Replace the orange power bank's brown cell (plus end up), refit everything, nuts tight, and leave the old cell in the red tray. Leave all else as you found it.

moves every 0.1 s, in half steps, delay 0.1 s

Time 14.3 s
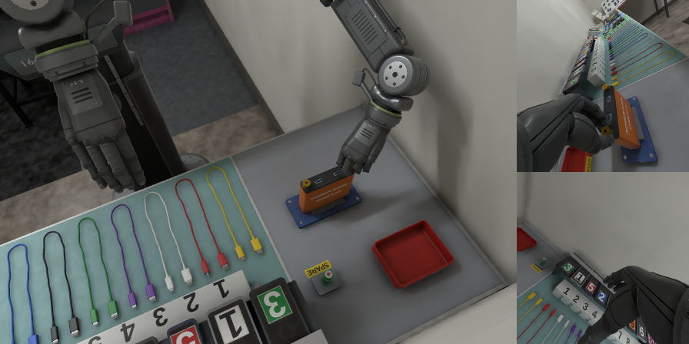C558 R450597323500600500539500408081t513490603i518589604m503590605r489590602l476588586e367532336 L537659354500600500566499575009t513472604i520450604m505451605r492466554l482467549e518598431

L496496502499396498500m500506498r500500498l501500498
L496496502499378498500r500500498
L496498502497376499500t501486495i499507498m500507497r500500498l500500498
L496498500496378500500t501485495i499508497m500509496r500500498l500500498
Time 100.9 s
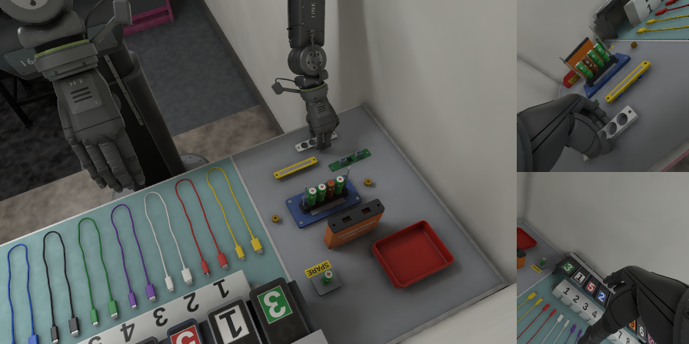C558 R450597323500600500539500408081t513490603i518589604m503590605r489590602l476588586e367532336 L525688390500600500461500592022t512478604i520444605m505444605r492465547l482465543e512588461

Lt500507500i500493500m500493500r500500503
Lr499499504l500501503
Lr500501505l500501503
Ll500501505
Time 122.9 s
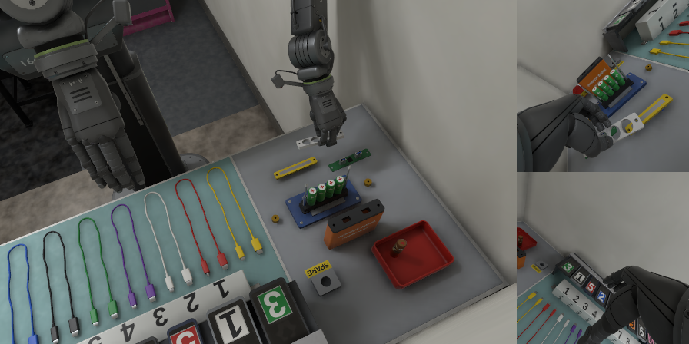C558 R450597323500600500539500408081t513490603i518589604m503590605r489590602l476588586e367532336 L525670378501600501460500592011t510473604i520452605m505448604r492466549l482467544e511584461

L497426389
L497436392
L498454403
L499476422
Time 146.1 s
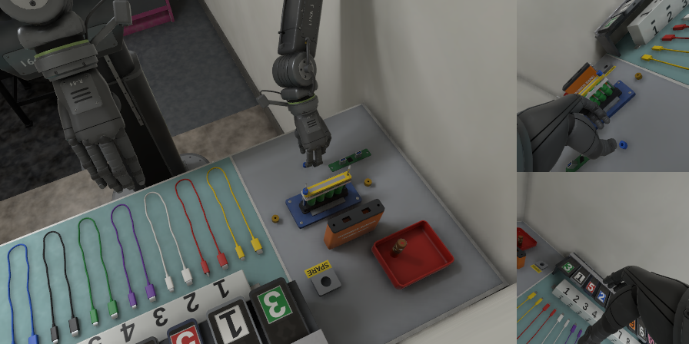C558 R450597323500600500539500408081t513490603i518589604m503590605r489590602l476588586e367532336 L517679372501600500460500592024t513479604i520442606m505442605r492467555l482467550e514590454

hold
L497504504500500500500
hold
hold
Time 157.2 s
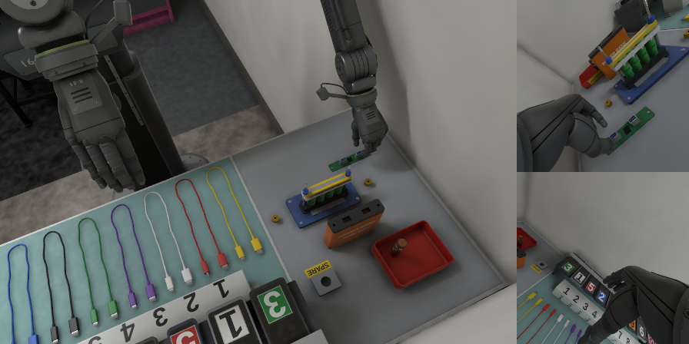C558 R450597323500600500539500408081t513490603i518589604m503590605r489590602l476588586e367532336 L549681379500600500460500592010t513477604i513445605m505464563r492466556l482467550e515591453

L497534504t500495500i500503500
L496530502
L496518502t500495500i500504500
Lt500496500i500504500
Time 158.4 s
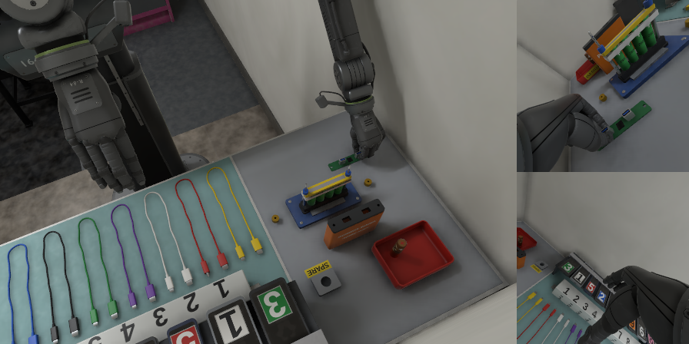C558 R450597323500600500539500408081t513490603i518589604m503590605r489590602l476588586e367532336 L549687379500600500459500591000t513468604i513452605m505463560r492466553l482467549e515595451

Lt501492498r500500498l500500498
Li501508498m500500497r500500498l500500498
hold
Lm500500497r500500498l500500498
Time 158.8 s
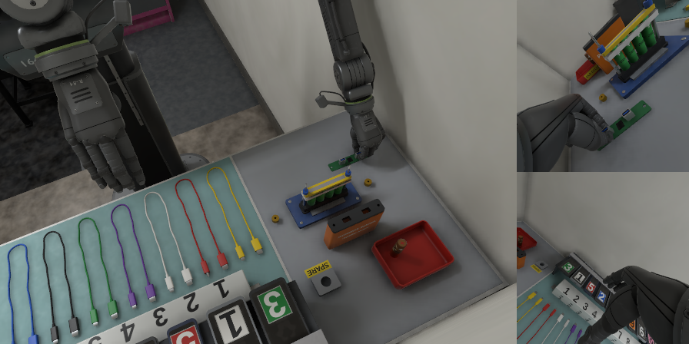C558 R450597323500600500539500408081t513490603i518589604m503590605r489590602l476588586e367532336 L549687379500600500459500591000t513468604i513452605m505463557r492467551l482467546e515595451

hold
hold
L496480500
L495462498m500499499r500499499l500499499
L493444495
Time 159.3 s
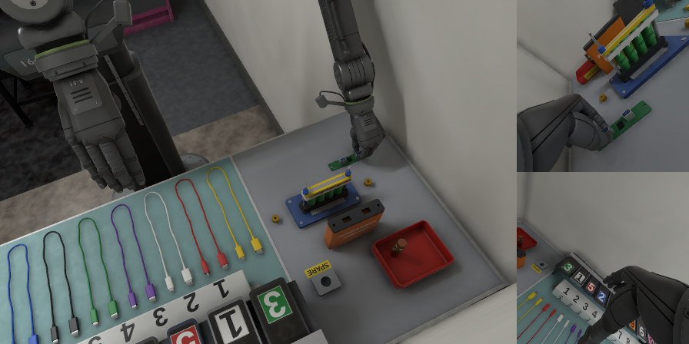C558 R450597323500600500539500408081t513490603i518589604m503590605r489590602l476588586e367532336 L549687379500600500459500591000t513468605i513452605m505463555r492467550l482467545e515594451

L487432488
L478422475
L468412460r500499499l500499500
L461406446
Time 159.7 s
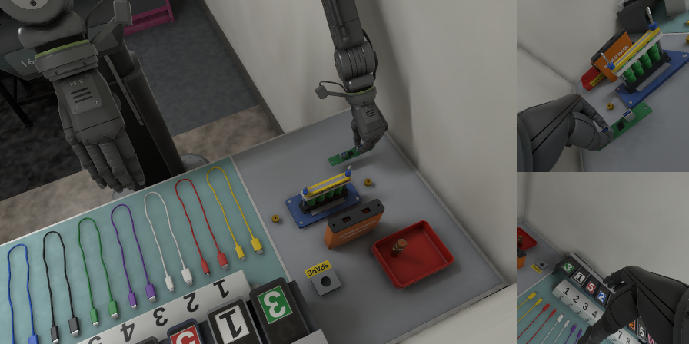C558 R450597323500600500539500408081t513490603i518589604m503590605r489590602l476588586e367532336 L548677377500600500459500591000t513468605i513452605m505462554r492466549l482466544e514589454

L455400438500502500500
L452402432
L448410428
L445436423500502500500
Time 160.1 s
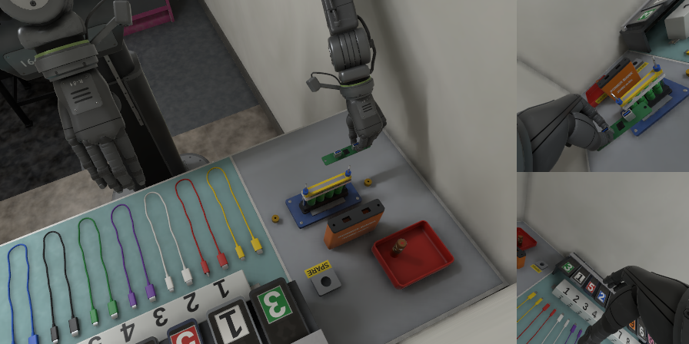C558 R450597323500600500539500408081t513490603i518589604m503590605r489590602l476588586e367532336 L541661367500600501459499591000t513468605i513452605m505462554r492465548l482465544e514587455

L444466421
L452490432
L462502448
L477504469
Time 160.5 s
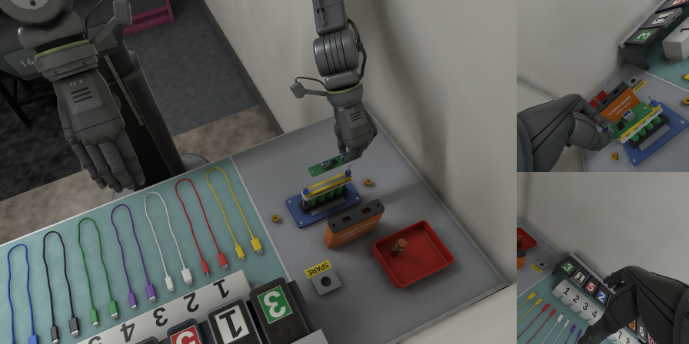C558 R450597323500600500539500408081t513490603i518589604m503590605r489590602l476588586e367532336 L533654355500600501460499592000t513468605i513452605m505462554r492465548l482465544e516591448

L486502487
hold
hold
hold
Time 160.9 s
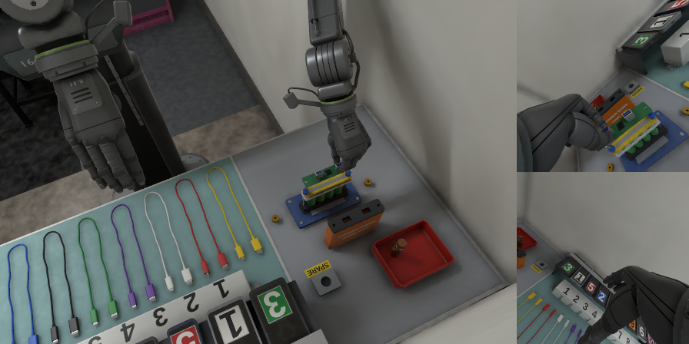C558 R450597323500600500539500408081t513490603i518589604m503590605r489590602l476588586e367532336 L530654351500600501460499592000t513468605i513452605m505462554r492465548l482465544e516594445

hold
hold
hold
L499498503
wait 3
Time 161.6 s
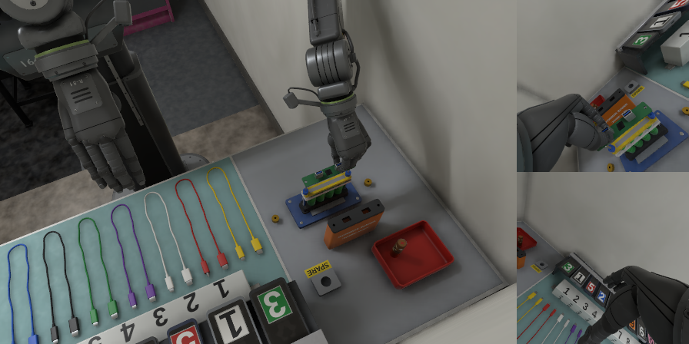C558 R450597323500600500539500408081t513490603i518589604m503590605r489590602l476588586e367532336 L530654351500600501460499592000t513468605i513452605m505462554r492465548l482465544e516594445

L497500504493498504500
L498500505487496505500
L498500505487496505500
hold
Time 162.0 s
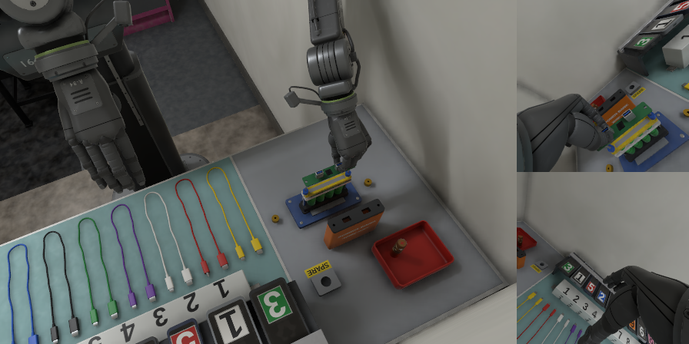C558 R450597323500600500539500408081t513490603i518589604m503590605r489590602l476588586e367532336 L531655351499600497459502591000t513468605i513452605m505462554r492465548l482465544e516593447

hold
hold
hold
L497504499501498502500
L498512501t502492497
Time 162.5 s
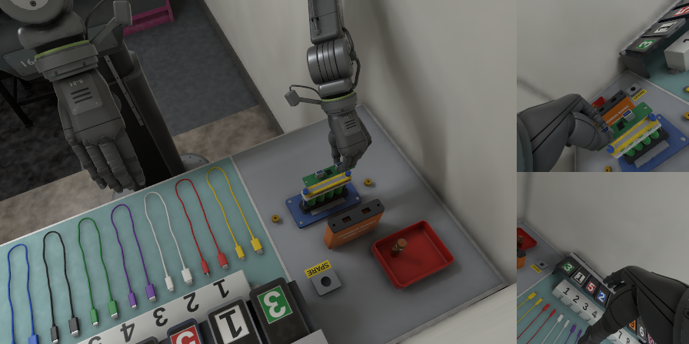C558 R450597323500600500539500408081t513490603i518589604m503590605r489590602l476588586e367532336 L531655351498600494458504591000t513468605i513452605m505462554r492465548l482465544e516593448

L496516502
L496516502498498501500
hold
hold
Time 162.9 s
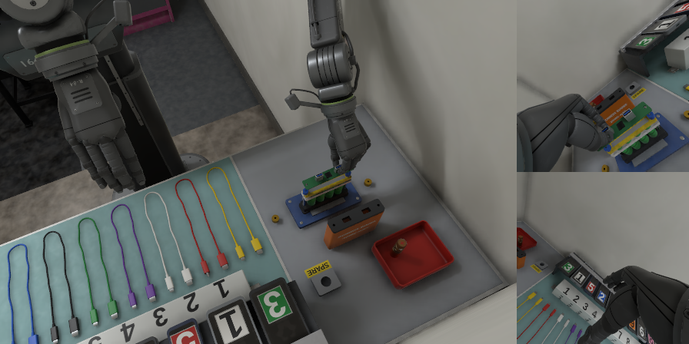C558 R450597323500600500539500408081t513490603i518589604m503590605r489590602l476588586e367532336 L530658351497600494457504590000t513468604i513452605m505462554r492465548l482465544e516594447

hold
hold
L498512501
L498524501
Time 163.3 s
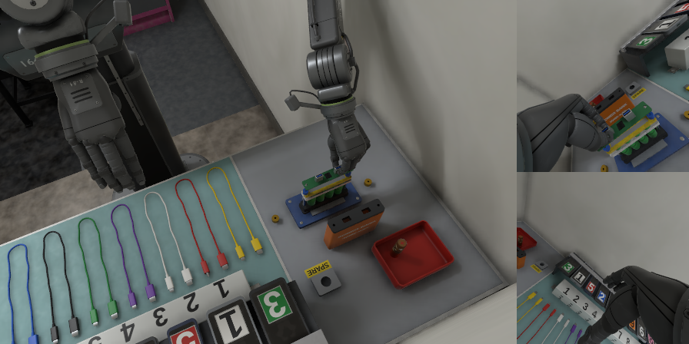C558 R450597323500600500539500408081t513490603i518589604m503590605r489590602l476588586e367532336 L530658351497600494457504590000t513468604i513452605m505462554r492465548l482465544e516594447

L498530501
L496526502t501494498i501506498
L496516502t500498499i500502499
Lt500501500i500499500
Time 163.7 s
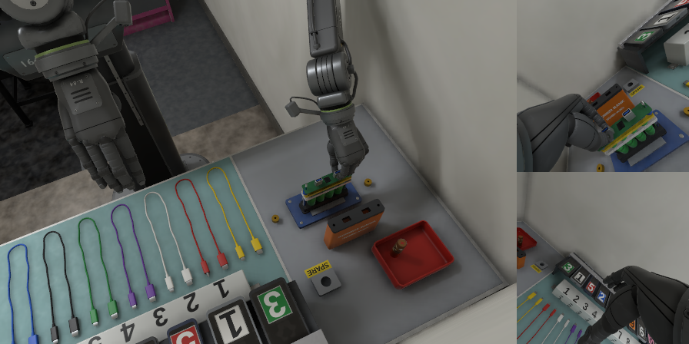C558 R450597323500600500539500408081t513490603i518589604m503590605r489590602l476588586e367532336 L531663351496600494457504590000t513468604i513452605m505462554r492465548l482465544e516595446

Lt500501500
Lt500502500i500498500
Lt500502500i499497500
Lt500506500i499494500m500500501r500500501l500500501
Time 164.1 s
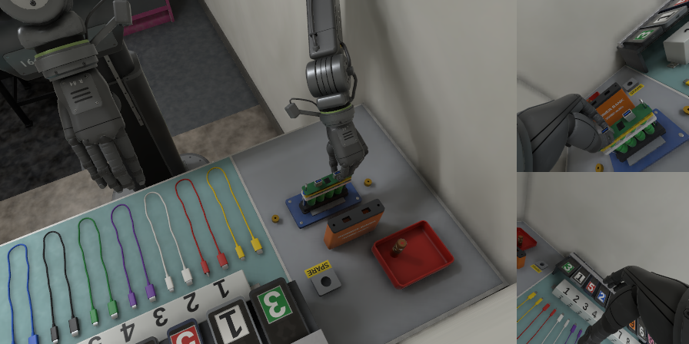C558 R450597323500600500539500408081t513490603i518589604m503590605r489590602l476588586e367532336 L530663351497600494457504590002t513471604i513450605m505462554r492465548l482465544e516596446

Lt500506500m500501504l500501503
Lm500500504r500501505
Lm500501505l501502504
L496492502m500500504
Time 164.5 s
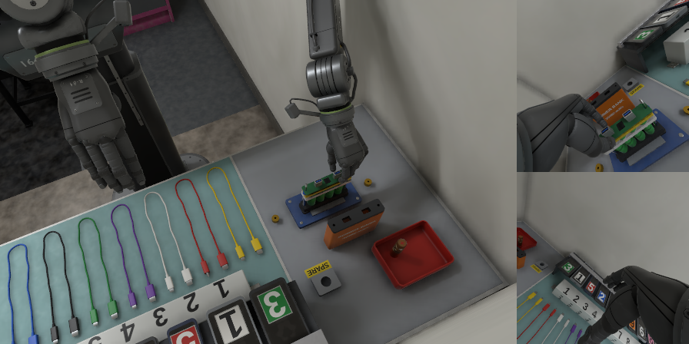C558 R450597323500600500539500408081t513490603i518589604m503590605r489590602l476588586e367532336 L530663351497600494457504590010t513476604i512445606m506463558r492466551l482466547e516596446

L496480502m500501503l501501502
L498468501m500500502r500500502l500500502
L498460501m500500502
L497462499
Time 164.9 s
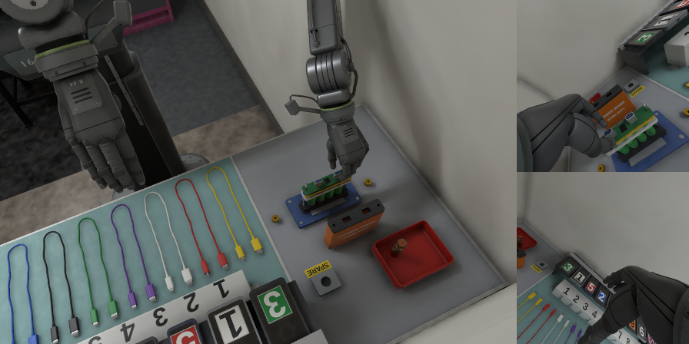C558 R450597323500600500539500408081t513490603i518589604m503590605r489590602l476588586e367532336 L531660351497600494457504590010t513477604i512444606m506464561r492466554l482467549e516595446

L496474500r500500501
hold
L496494502
hold
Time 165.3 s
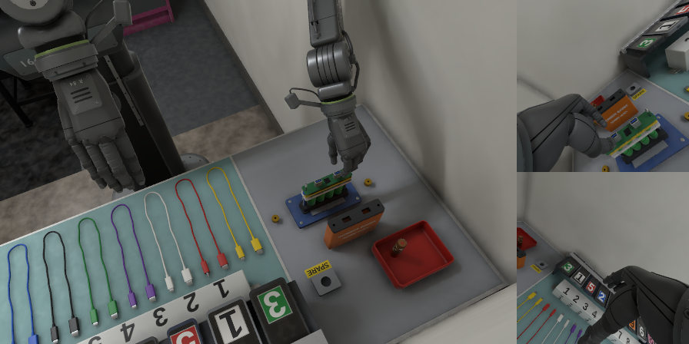C558 R450597323500600500539500408081t513490603i518589604m503590605r489590602l476588586e367532336 L530657351497600494457504590010t513477604i512444606m506463562r492466555l482467550e516593447

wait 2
Lt500502500i500497500m500500501
Lt499510502i501488502m499498513
Lt500522502i503477501m498486531
Lt500529499i505473499m497461540
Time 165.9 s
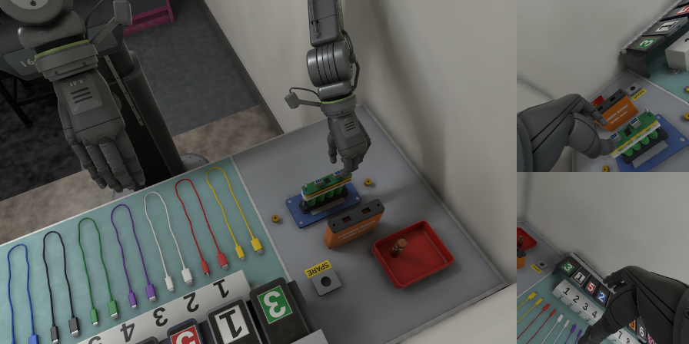C558 R450597323500600500539500408081t513490603i518589604m503590605r489590602l476588586e367532336 L530656351497600494457504590019t512482605i513437607m505463569r492466555l482467550e516593447

Lt501525497i505478497m500454531
Lt500515497i505487497m502460513
Lm502478501
hold
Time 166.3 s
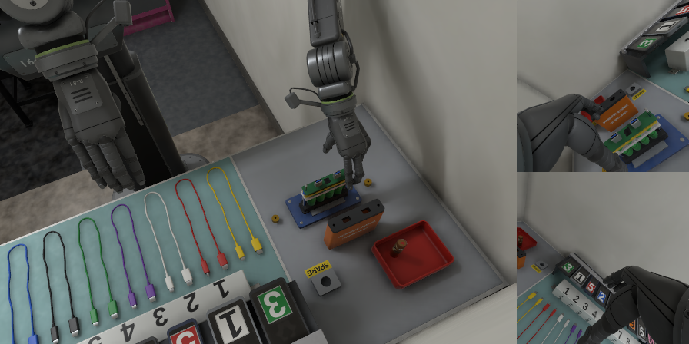C558 R450597323500600500539500408081t513490603i518589604m503590605r489590602l476588586e367532336 L530656351497600494457504590081t513509604i519412605m505416606r492466555l482467550e516593447

hold
L503498485502500499500t500494501i500503501m500502500
L508496467504502498500t500488501i500509501m500509500e507518465
L516496438505504497500t500485501i500512500m500512500
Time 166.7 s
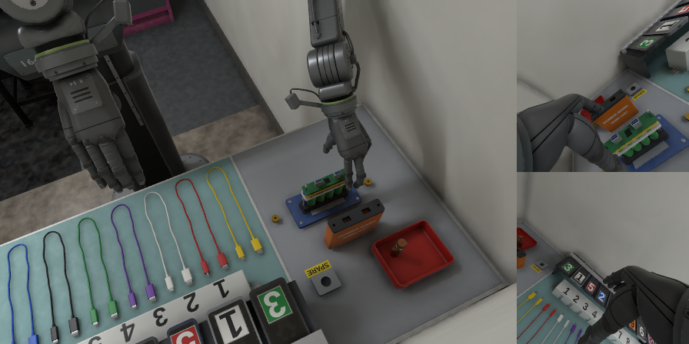C558 R450597323500600500539500408081t513490603i518589604m503590605r489590602l476588586e367532336 L531656350497600494457504590081t513507604i520414605m505412605r492466555l482467550e516594447

L524498418506504495500t500487500m500512500
L527506408506504495500t500488500m500512500
L526516410506504495500t500494500i501505499m500511500
L519522427506504495500t500495500m500505500
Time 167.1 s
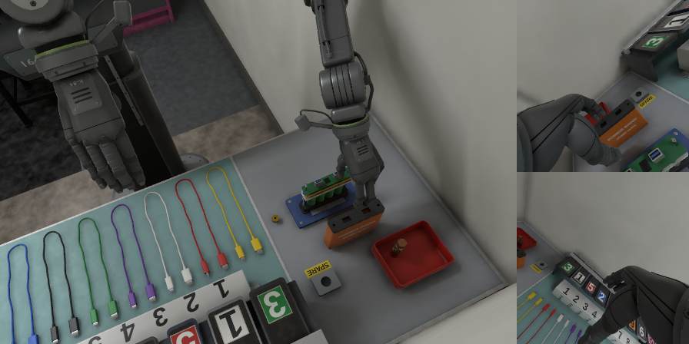C558 R450597323500600500539500408081t513490603i518589604m503590605r489590602l476588586e367532336 L535657337498600498459501591052t513491605i520425605m505427605r492466555l482467550e517600435

L512526449i500506500m500504500
L504518473i500505500
L502510490t500496500i500502500m500503500l500500499
Lt500499500i500502500m500501500l501500500
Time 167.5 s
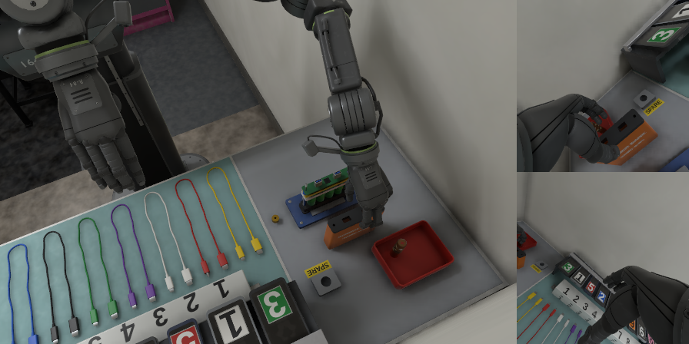C558 R450597323500600500539500408081t513490603i518589604m503590605r489590602l476588586e367532336 L537661329500600501460499592043t513488605i520432605m505433605r492466555l482467550e517605424

hold
Lt500502500
Lt500501500
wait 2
L496512502
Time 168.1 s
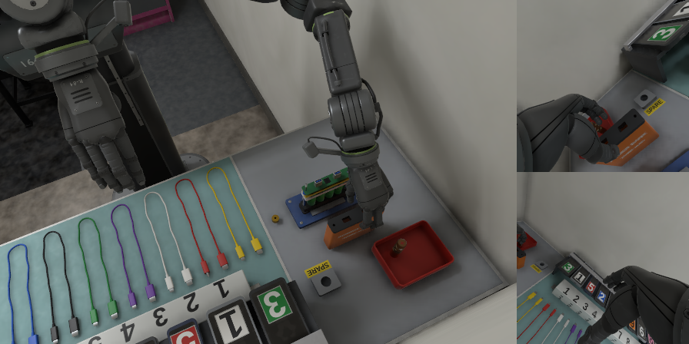C558 R450597323500600500539500408081t513490603i518589604m503590605r489590602l476588586e367532336 L538661329500600500460500592042t513488605i520433605m505433605r492466555l483467550e516606423

L496528502
L497540499
L497544499t500497500i500503500m500503500
L498538501t500495500i500505500m500505500
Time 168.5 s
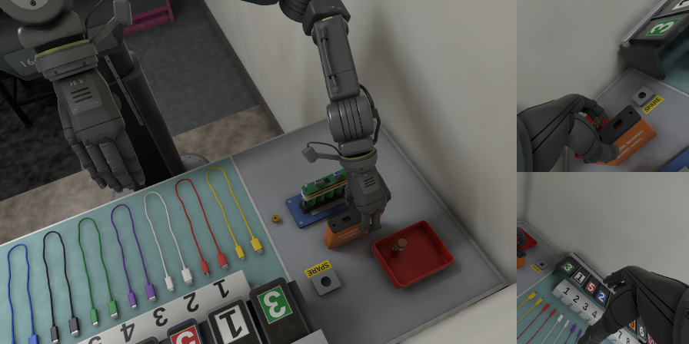C558 R450597323500600500539500408081t513490603i518589604m503590605r489590602l476588586e367532336 L538666328500600500460500592042t513488605i520433605m505433605r492466555l483467550e516607423

L496530502i500505500m500505500
Lt500496500i500505500m500505500
L496508502t500496500i500505500m500505500
Lt500496500i500505500m500505500
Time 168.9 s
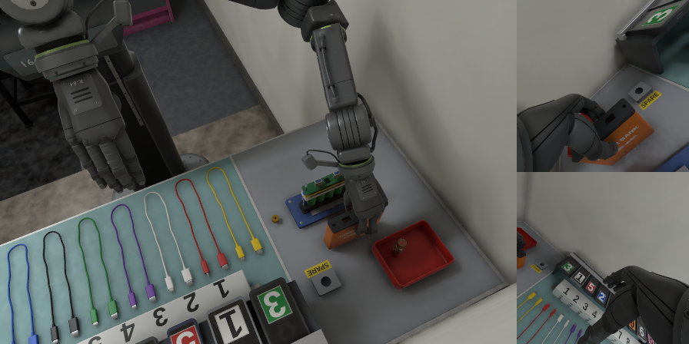C558 R450597323500600500539500408081t513490603i518589604m503590605r489590602l476588586e367532336 L538671329500600500460500592031t513483605i520439605m505439605r492466555l483467550e515609422

Lt500496500i500505500m500505500
Lt500498500i500505500
Lt500496499i500501500m500502499
Lt501487497i499504499m500505498r500500498l500500498
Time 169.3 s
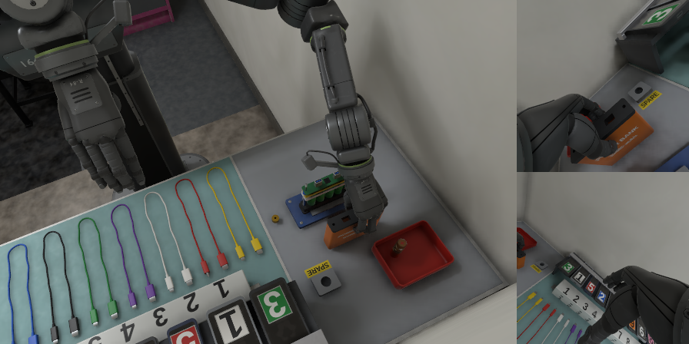C558 R450597323500600500539500408081t513490603i518589604m503590605r489590602l476588586e367532336 L538671328500600500460500592025t513481605i520443606m505443606r492466555l483467550e515609422

Lt502479494i499508497m500508496
Lt502478493i499510497m500510496r500500497l500500498
Li499511497m500511496l500500498
L498486501r500500498
L496470502r500500498l500500498
